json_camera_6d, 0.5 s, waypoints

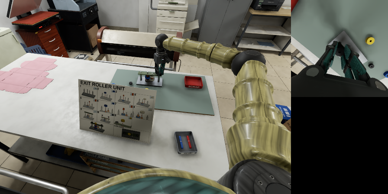R 103 -187 1030, 0 70 72, -91 29 -28, 22. Base. Head -24 46. Camera 726, 0 -70 -72
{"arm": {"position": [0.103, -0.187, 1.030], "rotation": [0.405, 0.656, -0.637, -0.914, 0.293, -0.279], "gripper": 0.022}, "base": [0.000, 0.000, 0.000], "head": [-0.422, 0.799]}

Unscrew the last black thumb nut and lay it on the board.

{"arm": {"position": [0.104, -0.187, 1.030], "rotation": [0.367, 0.667, -0.648, -0.930, 0.265, -0.254], "gripper": 0.035}, "base": [0.000, 0.000, 0.000], "head": [-0.420, 0.798]}
